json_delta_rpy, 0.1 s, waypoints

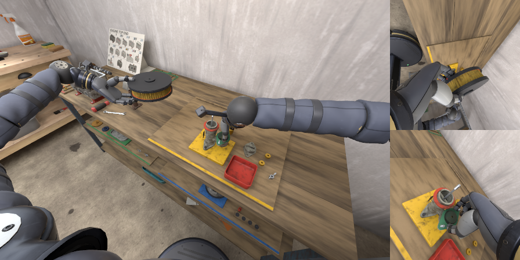R 525 1 124, 0 0 -100, 99 11 0, 27, tips 15 18 124, 15 76 126, 7 43 74, -10 40 66, -21 39 59. L 565 366 256, 33 -93 17, -6 16 99, 42, tips 15 -19 124, 21 -76 125, 4 -76 125, -13 -75 121, -28 -72 109. Base. Camera 129 20 539, 67 17 -72, 24 -97 0

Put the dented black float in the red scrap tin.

{"right": {"position": {"x": -0.8, "y": -1.0, "z": -8.2}, "rotation": {"roll": 0.1, "pitch": -0.1, "yaw": 0.0}, "thumb": {"thumb_x": 0.1, "thumb_y": 0.1, "thumb_z": 0.0}, "index": {"index_x": -0.4, "index_y": -0.7, "index_z": -0.2}, "middle": {"middle_x": -0.4, "middle_y": 0.2, "middle_z": -0.6}, "ring": {"ring_x": -0.1, "ring_y": 0.0, "ring_z": -0.7}, "little": {"little_x": 0.5, "little_y": 0.1, "little_z": 0.0}}, "left": {"position": {"x": -0.1, "y": -0.5, "z": 1.3}, "rotation": {"roll": -0.1, "pitch": -0.2, "yaw": 0.2}, "grip": 0.29, "thumb": {"thumb_x": -0.9, "thumb_y": -22.0, "thumb_z": -5.5}, "index": {"index_x": -0.1, "index_y": 12.9, "index_z": -2.0}, "middle": {"middle_x": 0.5, "middle_y": 8.0, "middle_z": -1.9}, "ring": {"ring_x": 0.8, "ring_y": 3.6, "ring_z": -0.6}, "little": {"little_x": 0.2, "little_y": 0.9, "little_z": 0.4}}, "base": {"forward": -0.1, "left": 0.0, "turn_left": 0.0}}
